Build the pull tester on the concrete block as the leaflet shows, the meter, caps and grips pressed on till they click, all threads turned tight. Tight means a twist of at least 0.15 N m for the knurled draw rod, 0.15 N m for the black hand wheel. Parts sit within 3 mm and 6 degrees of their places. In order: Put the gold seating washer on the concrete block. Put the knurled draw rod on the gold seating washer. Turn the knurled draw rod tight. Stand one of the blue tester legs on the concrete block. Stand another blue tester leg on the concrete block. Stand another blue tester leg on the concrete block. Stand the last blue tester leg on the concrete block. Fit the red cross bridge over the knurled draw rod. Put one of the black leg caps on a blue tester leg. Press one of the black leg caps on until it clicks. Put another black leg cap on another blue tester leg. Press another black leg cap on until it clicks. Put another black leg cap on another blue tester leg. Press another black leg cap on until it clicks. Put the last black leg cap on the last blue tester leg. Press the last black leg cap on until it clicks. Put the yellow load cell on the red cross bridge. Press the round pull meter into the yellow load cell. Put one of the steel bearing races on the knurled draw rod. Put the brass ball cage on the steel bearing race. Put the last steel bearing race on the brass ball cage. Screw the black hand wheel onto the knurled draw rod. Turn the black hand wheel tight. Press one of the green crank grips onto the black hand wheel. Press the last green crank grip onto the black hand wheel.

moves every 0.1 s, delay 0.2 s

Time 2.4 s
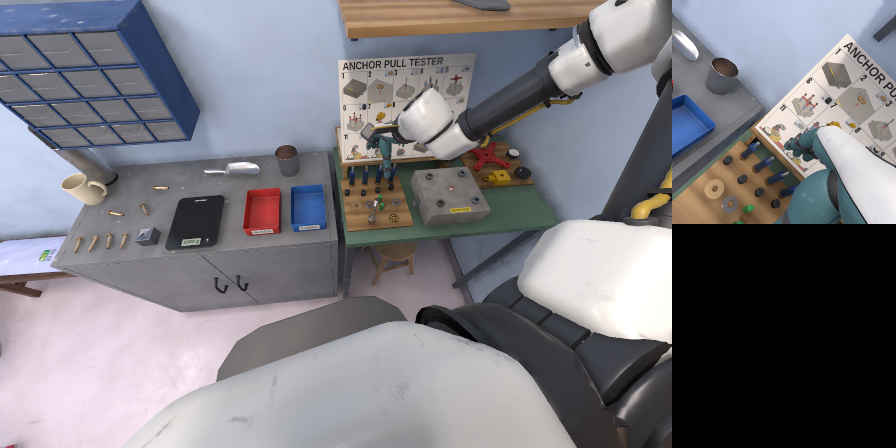C559 R531618372500600500469500595096t515488623i521606624m504606625r487607622l472604602e583512312

hold
hold
hold
R500498499
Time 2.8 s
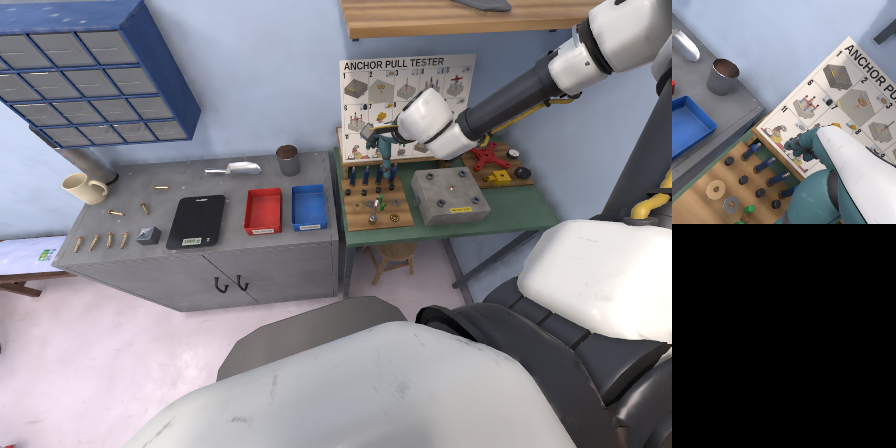C559 R531618372500600500469500595096t515488623i521606624m504606625r487607622l472604602e584512313

R502497500501500500500
R506495502502500500500
R510494504503501499500
R515493506503502499500
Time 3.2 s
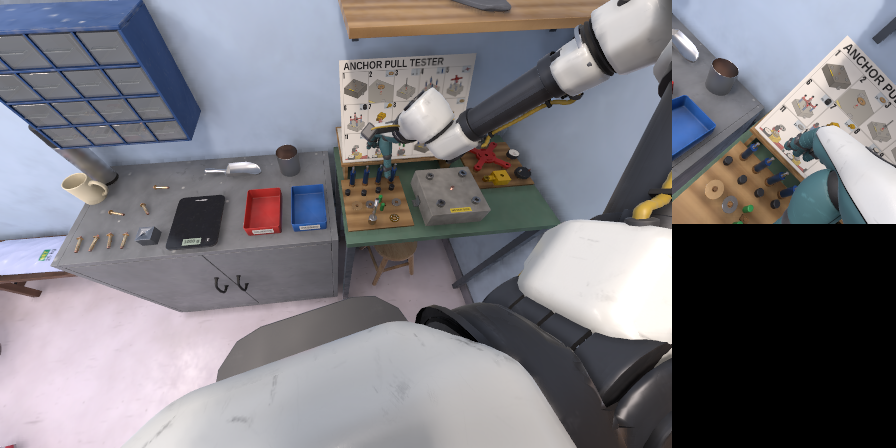C559 R532617372500600500469500595096t515488623i521606624m504606625r487607622l472604602e584512312

R519493506503502499500
R523492507504502499500
R527493506504502498500
R529494505504502498500
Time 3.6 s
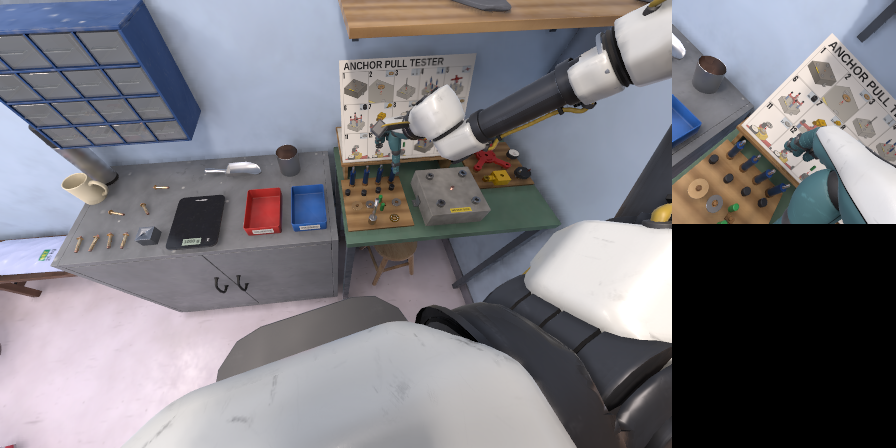C559 R538615375501600504471496596096t515488623i521606624m504606625r487607622l472604602e590515309

R531496503503502498500
R532498502503502498500
R533501500502502498500
R532504497502502497500
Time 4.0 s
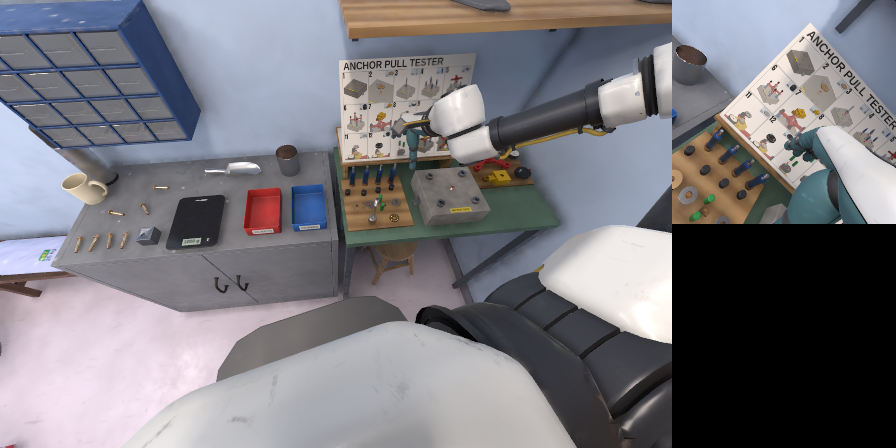C559 R550614378503600509474492596096t515488623i521606624m504606625r487607622l472604602e601522302

R530507494
R527511492499500498500
R524514491498499498500
R520516490498498498500
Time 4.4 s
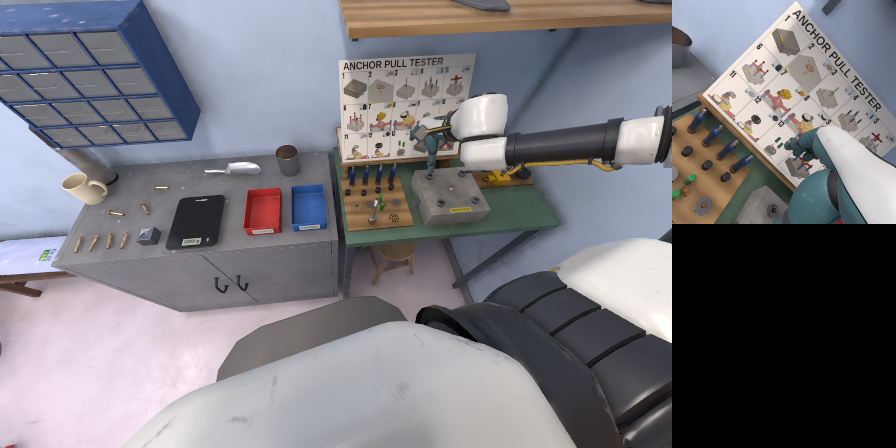C559 R563616377506599511476491597096t515488623i521606624m504606625r487607622l472604602e613535293

R515517489497497499500
R510519488497496499500
R505520488497495500500e503549480
R500520489497494500500e499548481
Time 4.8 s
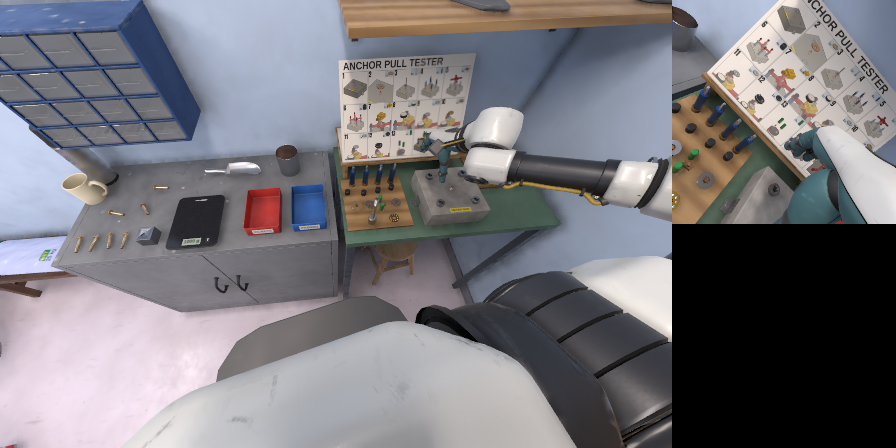C559 R571623373507600507473495596096t515488623i521606624m504606625r487607622l472604602e619552283

R496519489496493501500e495546485
R492518490497492501500e493541488
R488516491497491502500e492538491
R486515492498492502500
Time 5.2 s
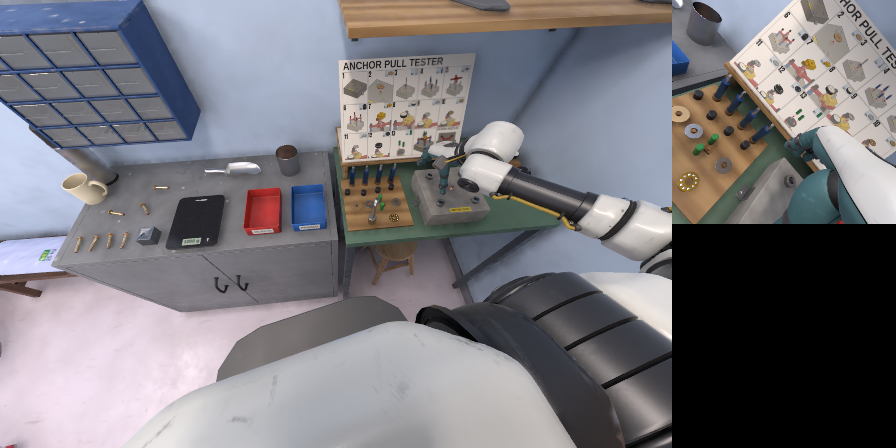C559 R571631368505600503465499594096t515488623i521606624m504606625r487607622l472604602e620571276

R485513493498492502500
R485510494499493502500
R486507495499493502500
R489505496499495502500
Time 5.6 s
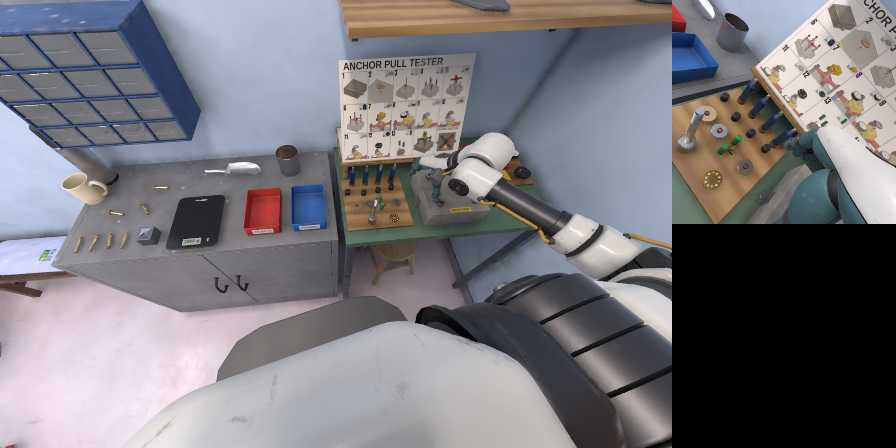C559 R566637365502600501454500589096t515488623i521606624m504606625r487607622l472604602e616585273

R492504497499496501500
R495502499
hold
hold
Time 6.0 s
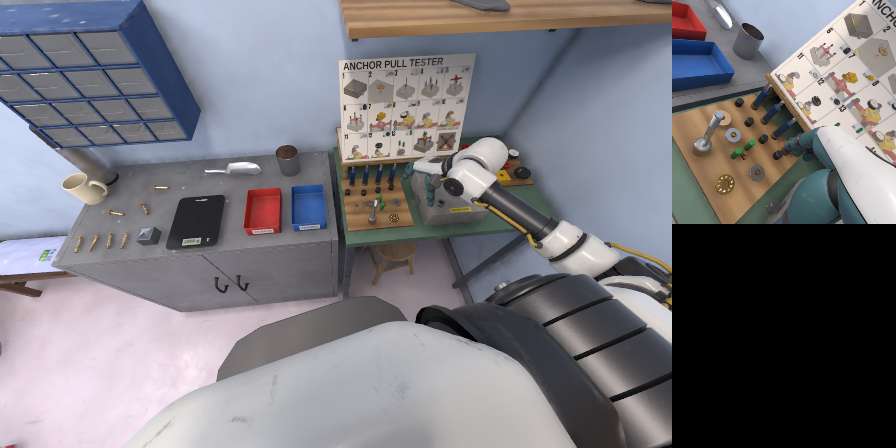C559 R562640364500600500448500586096t515488623i521606624m504606625r487607622l472604602e613591272

hold
hold
hold
R497498499
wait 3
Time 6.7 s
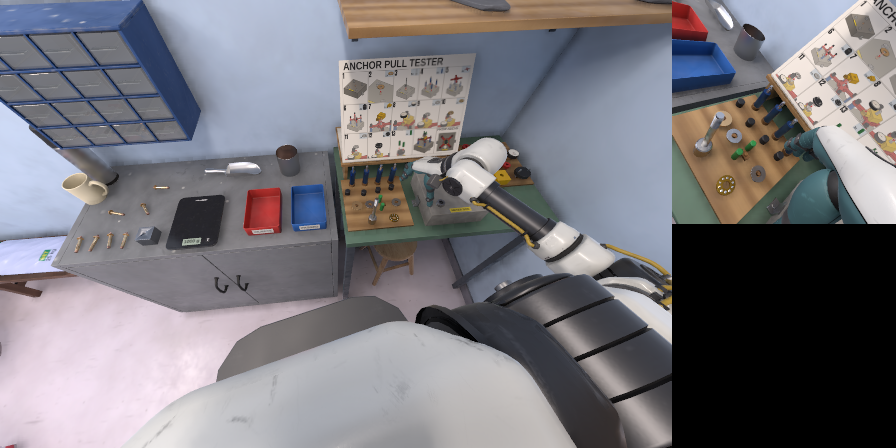C559 R562640364500600500448500586096t515488623i521606624m504606625r487607622l472604602e612593272

R499498500
Ri499500500m500491500r500498500
Ri497500500m500470494r500475500l501490505
Ri495500500m501447474r501445484l504460505
Ri495500500m502449453r502441459l507438483
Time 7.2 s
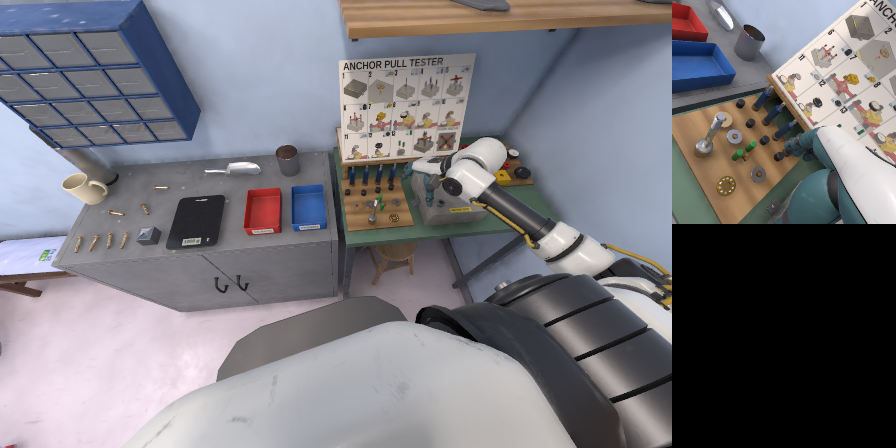C559 R562639363500600500448500586096t515488623i521606624m504604625r487606622l472604602e612592272

Rm502470457r502462446l506448457
Rr502487462l503475456
Rl500497473
Rr500500496l500500493
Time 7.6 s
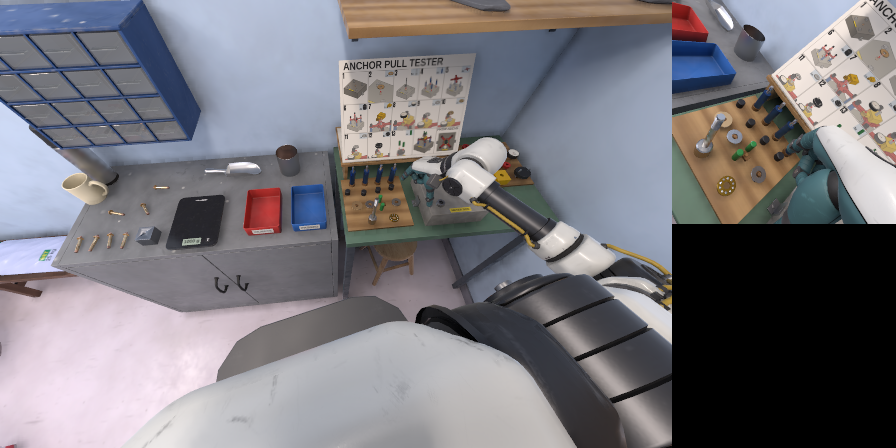C559 R562639363500600500448500586072t515488623i515605624m506545583r489542583l478542588e612592272

Rm500500499r500500498l501500498
Rl501500498
Rl501500498
R493502503500498500500t500512502i500483502l500501498
R483508509500495500500
